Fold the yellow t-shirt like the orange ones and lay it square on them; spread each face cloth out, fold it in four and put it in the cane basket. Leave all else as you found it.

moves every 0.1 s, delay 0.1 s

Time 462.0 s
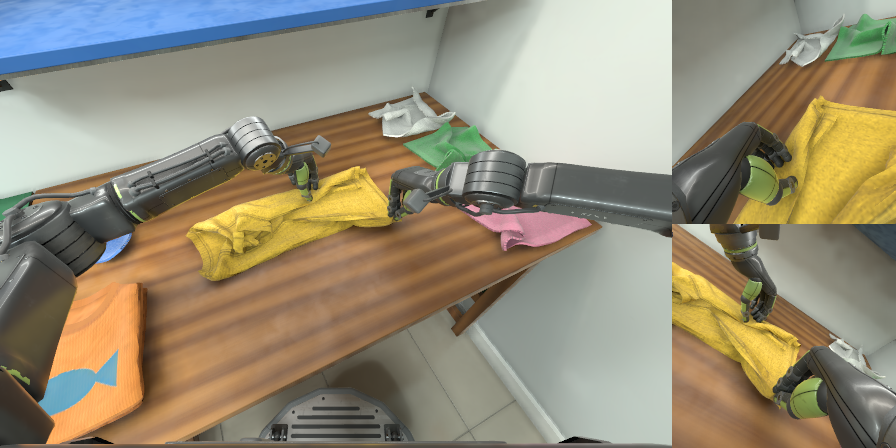C552 R530612340486599505458489590000t514541624i522550626m505550626r487547622l472548609e615554283 L485618364520598493483497401020t515471625i521436625m504436626r488435621l472433610e408576299 E500552

R503504489502500501500
R502503491
R502503493501500500500 L500500499
R502502494501500500500 Lt500500499
L500501499
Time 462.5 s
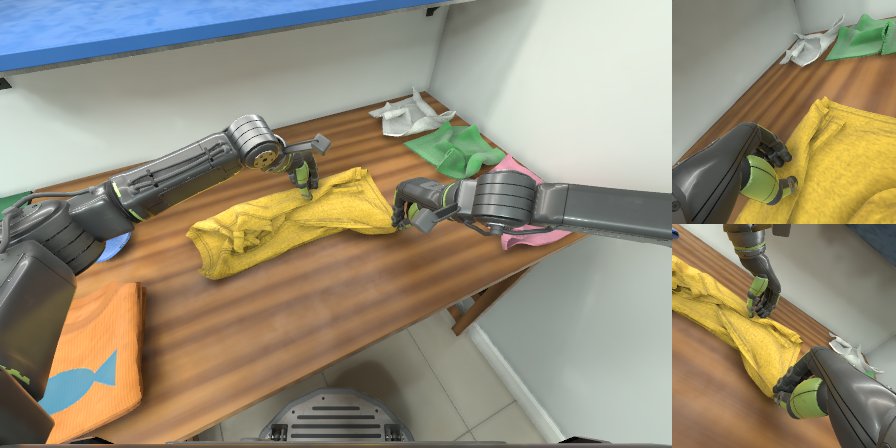C552 R531613336485598508458486590000t514541624i522550626m505550626r487547622l472548609e618555279 L485618364520598493483497401020t515471625i521436625m504436626r488435621l472433610e408576299 E500552

hold
hold
Lm501497501
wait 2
R499496502499500499500 Lt500500501m500497501
R498492504497500498500
R496490508494500497500 Lm499497500
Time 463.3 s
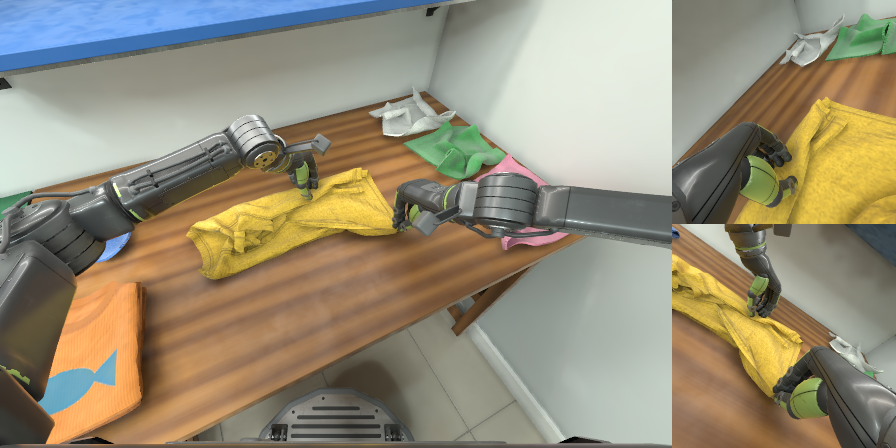C552 R531613336485599508458487590000t514541624i522550626m505550626r487547622l472548609e618555279 L485618364520598493483497401020t515471624i521436625m505435626r488435621l472433610e408576299 E500552

R495490511492500496500
R494492514491500495500
R493495516490500494500
R492497516490500494500m501486492
R492498516490500494500 Lm500498501
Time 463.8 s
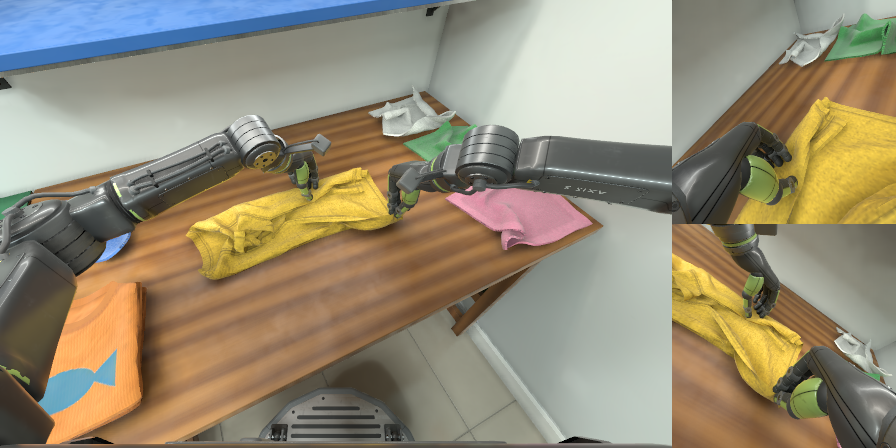C552 R529609342493599493458504591000t514541624i522550626m505550626r487547622l472548609e611549288 L485618364520598493483496401020t515470625i521436625m504435625r488435621l472433610e408576299 E500552

R493501515492500495500 Lr500499500
R494505513493499495500 Lt500501499m499499502
R496508510495500496500i497475487
R496509508497500497500m503487493
R498508506498500498500 Lm500498501
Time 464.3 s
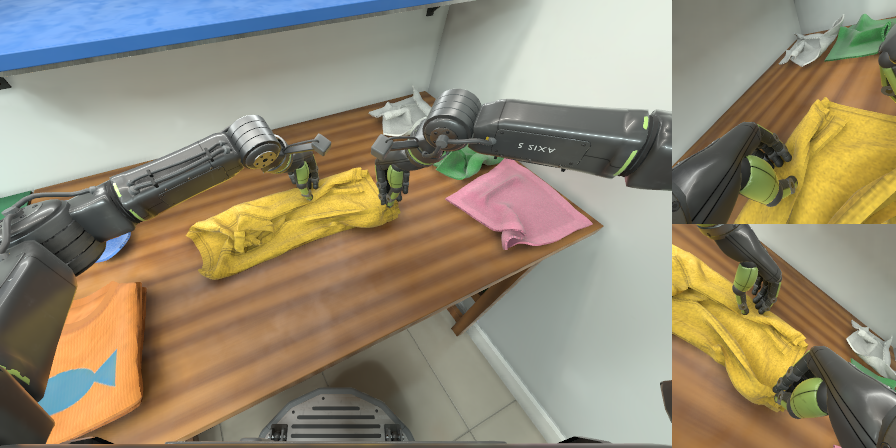C552 R526611349502597478458521588000t514542624i521550626m502549626r487547622l472548609e600547297 L485618364520598493483497401020t515471624i521436625m504435625r488435621l472433610e408576299 E500552

R498505504i497475487 Lr500501500
R499502502m502486492
R500500500500500500500 Lt500500501
Lt500498500i500502500m500501500r500506500l500506500
Lt501493498i500504499m500503499
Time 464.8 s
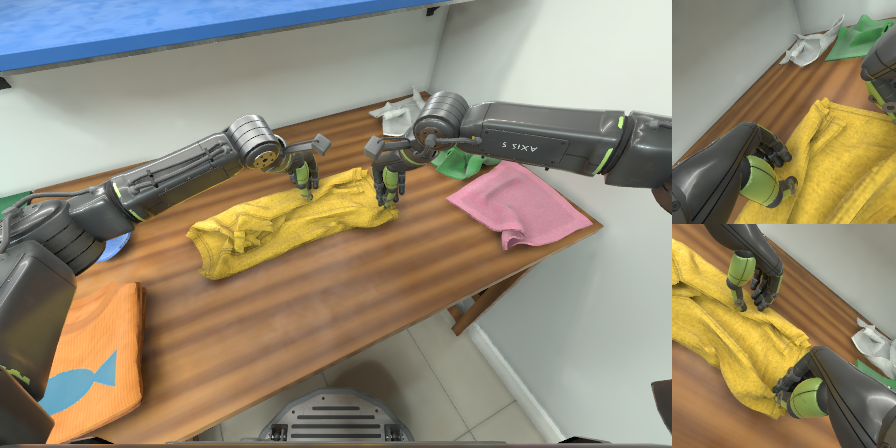C552 R526614351504597475459524588000t514543624i521549625m503550626r487547622l472548609e597548299 L485618364520598493483497401020t515471624i521436625m504435626r488435621l472433610e408576299 E500552

Rt507538478i497476488r500501500l500501500 Lt501491498i500506499m500504499r500506500l500506500
Rt505527486i498489495m501494496r500506501l499505500 Lt500495499i500503499
Rt502502497i500506500m501509499r500513501l498515501 L500501498t500500501m500501500
Rt501482500i500518500m501517500r499520500l500522501 Lr500502500l500501500
Rt502479500i500520500m501515499r500516500l501517500 Lt500502501i500499501
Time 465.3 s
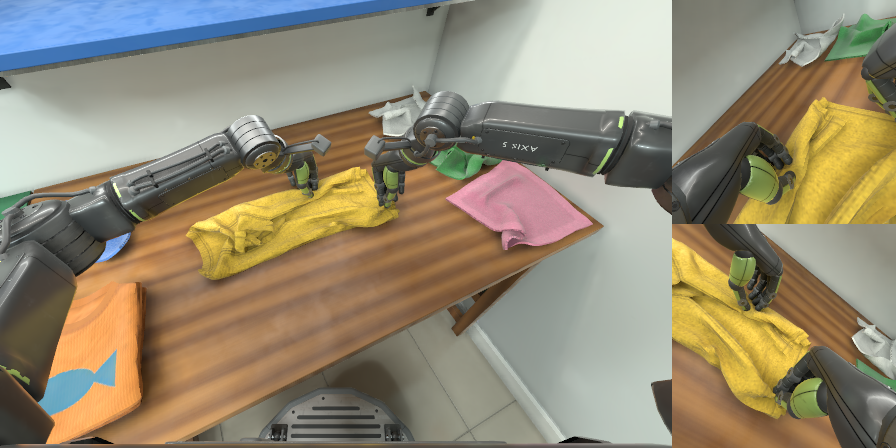C552 R526614351504597475459524588000t513543623i521551626m503552626r487552622l471554610e597548299 L485618363520598493483497401009t516465623i521441624m504439624r488442622l472440610e408576298 E500552

Rt501479502i500518499m501515500r501508499l501507499 Lm500500501r500502500l500501500
Rt500492501i500507500m500507500r501506499l501504499 Lt499502501l500502500
Rt500499501 Lt499502500m500501500r500502500
Rt500502500r500503500 Li500501500m500501500r500502500
R499500499i500499500 Ll501501500
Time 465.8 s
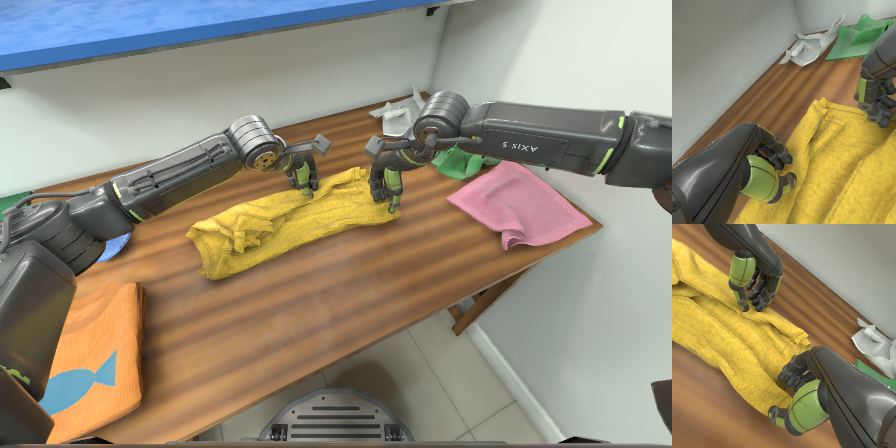C552 R526614351504597475459524588034t515522625i521571625m504571625r488570621l472572609e597548299 L485618363520598493483497401011t516466624i521440625m504440625r487444622l472442610e408576298 E500552

R499500500 Lm500500501
R499500501
R499499501
R499499501
hold
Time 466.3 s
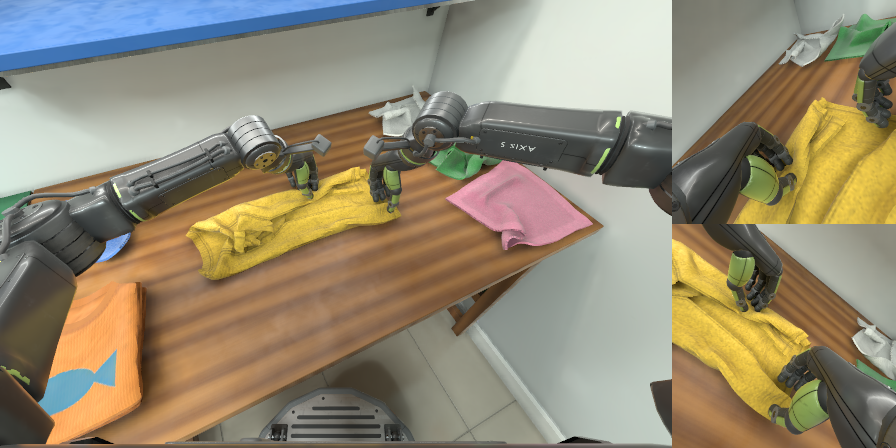C552 R525614352504597475459524588032t515523624i521571625m504571625r488571622l472573609e596548299 L485618363520598493483497401011t516467624i521441625m504441625r487445622l473443610e408576298 E500552

R499499500
R499499500
R499500500
hold
hold
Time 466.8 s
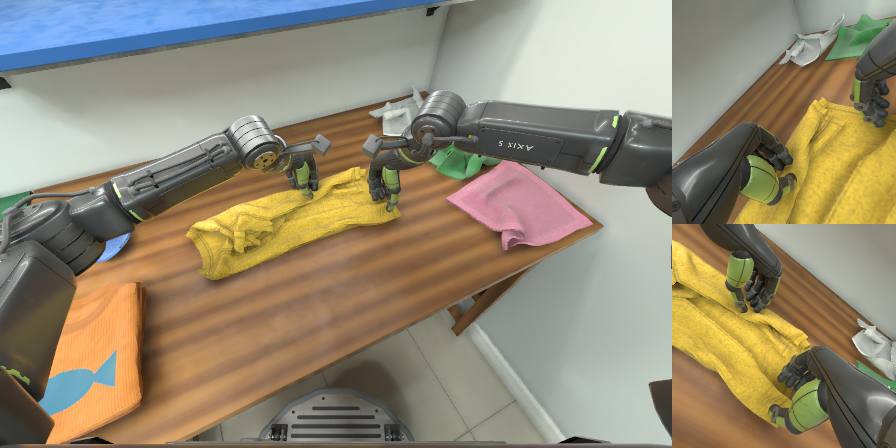C552 R525615352504597475459524588032t515523624i521571625m504571625r488571622l472573609e596549300 L485618363520598493483497401011t515467624i521441625m504441625r487445622l473443610e408576298 E500552

hold
Ri500514500r500514500l500506500
Ri500517501r500515501
Ri500517500r500514500
Ri500510499r500508499
Ri500505499
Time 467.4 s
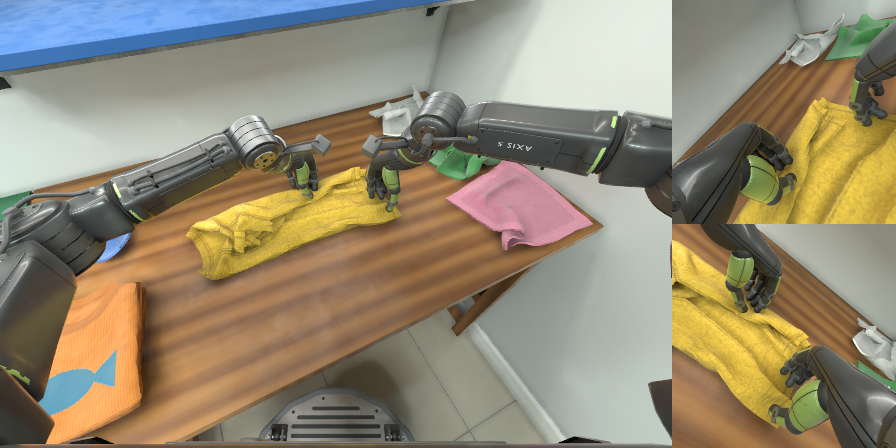C552 R525615352504597475459524588040t515523624i521587626m504571625r488585622l472578609e596549300 L485618363520598493483497401011t515467624i521441625m504441625r487445622l473443610e408576298 E500552

hold
Rr500501500
hold
hold
R499498501501500500500 L499496498501503500500
R499498502502500501500 L498489498503505500500
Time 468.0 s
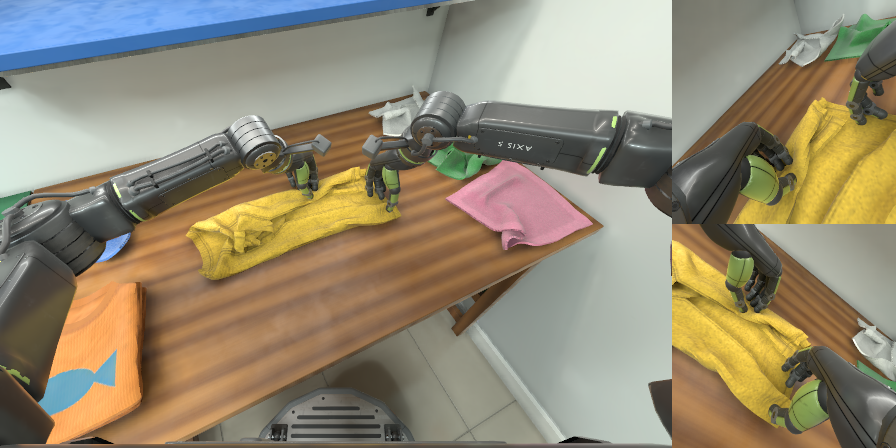C552 R525615353504597476459524588043t515523624i521592625m504571625r488590621l472578609e596549300 L485617363520598493481497402011t515467624i521441625m504441625r487445622l473443610e408576298 E500552

R498498503504500502500 L497482498505507500500
R498498504505500502500 L497477497507508500500
R498497504505500502500 L498478497506508500500t500503501i500495500m500495500r500490500l499492500
R498497504505500502500e503498498 L498481497505507500500r500491500l500493499
R498497502504500502500 L499488498503505500500r500492500l501494499
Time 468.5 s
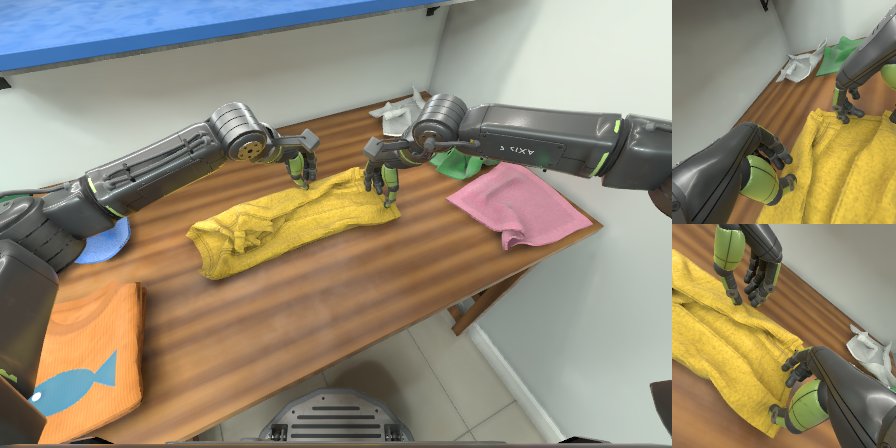C552 R524614355501599483458516589043t515523624i521592625m504571625r488590621l472578609e597549299 L484609363519598500469506405015t515469624i521439625m504438625r487440622l472440610e404573297 E500552

L500495499l500495500
Lt500501500
L500499499
R500496499501500500500
R500492499502501501500
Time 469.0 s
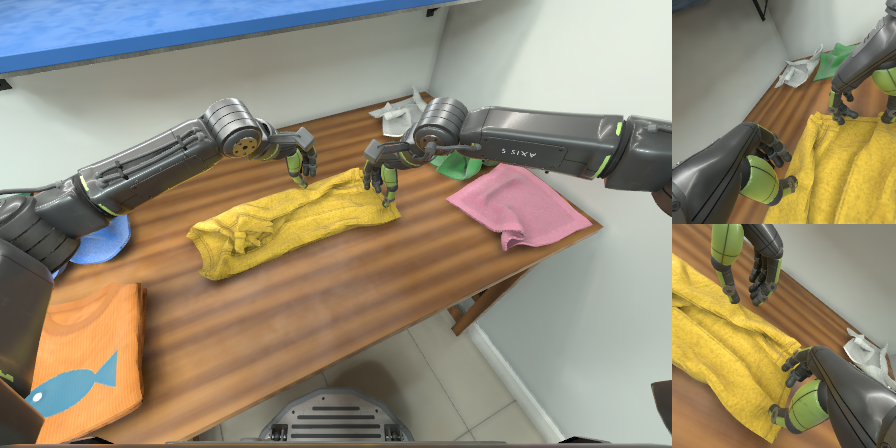C552 R523614356499599486458513590043t515523624i521592625m504571625r488590621l472578609e597549299 L484607362519598501467508406019t515470624i521436625m504436625r487435622l472433609e403573296 E500552

R500488499503502502500
R500485499504503502500
R500483499504503502500
R500485500503502501500
R500488499502501501500
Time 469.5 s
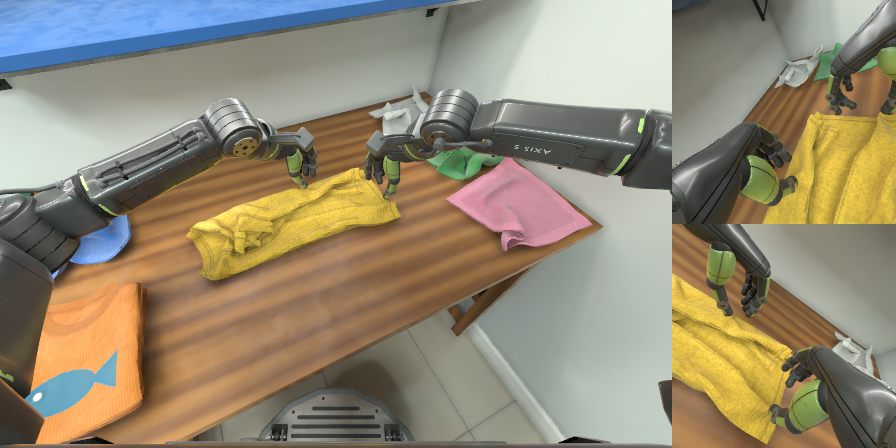C552 R523607356496600492461506592043t515523624i521592625m504571625r488590621l472578609e600547297 L484607362519598501467508406019t515471624i521436625m504436625r487435622l472433609e403573297 E500552

R500491499502501501500
hold
R500497499
hold
hold
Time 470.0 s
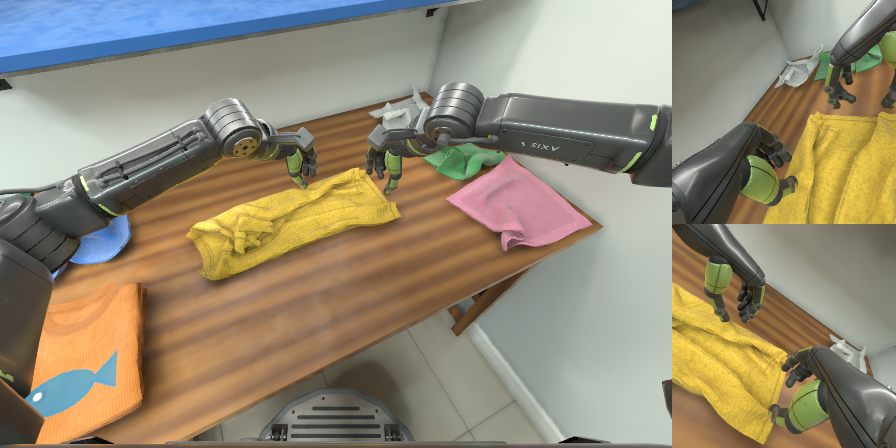C552 R523604356495600494462504593043t515523624i521592625m504571625r488590621l472578609e601546296 L484607362519598501467508406019t515471624i521436625m504436625r487435622l472433609e403573296 E500552

R494497493501503501500t500499500i500497500m500501500r500497500l500499500 L494498496501503500500t500502500i500498500m500498500r500498500l500498500
R487495486501506502500i500487500r500488500l500496500 L486496493503507499500t500507500i500493500m500493500r500493500l500493500
R480493478501509502500r500488500 L477495489504510499500m500493500
R475492473501511502500i500488500r500488500l500497500 L473495486504513499500
R472492471500511503500i500501500m500499500r500493500 L471495486504514498500
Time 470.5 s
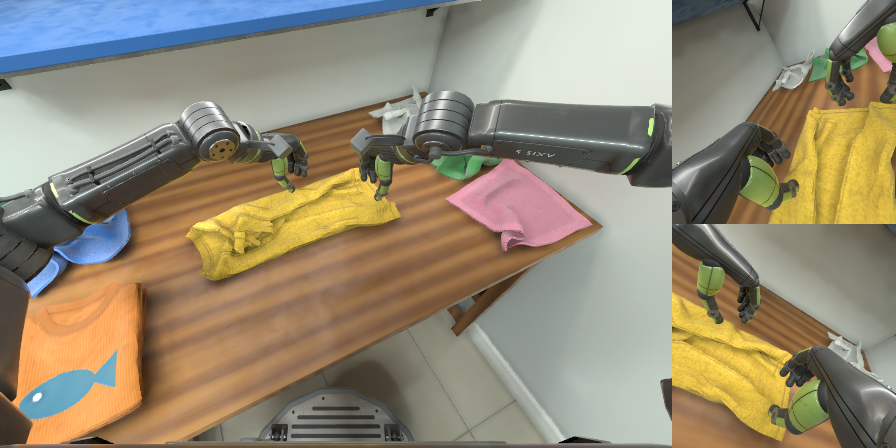C552 R517602349492600496472502596038t515523624i521580625m504572625r488579621l472575609e599545297 L477606359520598503456512411032t515476624i521430625m504430625r487429622l472427609e397572292 E500552

R471494472500511503500t501510498i500497500m500497499r500494500 L472496487503513498500
R470496474500511502500t500499500i500495500m500499500r500497500 L473497487502512499500
R470496476500511502500t500498500i500495500m500501500 L474497487501512500500
R470497477500510503500i500495500 L475499488501512500500
R469498479500510503500 L477499489501511500500
